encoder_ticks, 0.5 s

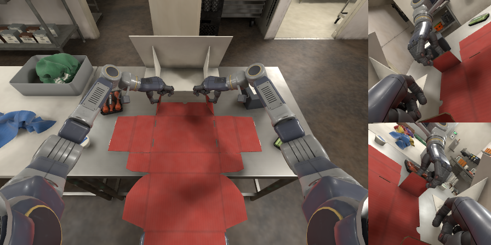R joints 26 54 -49 52 92 -71 -74, 609 -82 66, 9 35 -93, 23 91 36, 30, tips 16 15 107, 16 77 108, 6 44 75, -10 40 66, -21 39 59. L joints 29 55 -55 54 96 -69 -73, 607 88 66, 10 -35 -93, -24 90 -36, 29, tips 16 -16 108, 16 -76 107, 6 -44 75, -10 -40 67, -21 -39 60. Torso joints 514. Base. Head 0 55. Camera 107 0 604, 57 0 -82, 0 -100 0
2346,2664,1488,2640,3100,1240,1208,30,16,15,107,16,77,108,6,44,75,-10,40,66,-21,39,59,2380,2672,1428,2658,3145,1269,1214,29,16,-16,108,16,-76,107,6,-44,75,-10,-40,67,-21,-39,60,514,0,0,2048,2049,2675

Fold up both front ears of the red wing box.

2282,2611,1517,2577,3127,1305,1123,27,16,19,106,16,77,108,6,44,75,-10,40,66,-21,39,59,2321,2622,1438,2597,3180,1338,1134,26,16,-18,106,16,-77,108,6,-44,75,-10,-40,67,-21,-39,60,515,0,0,2048,2049,2674
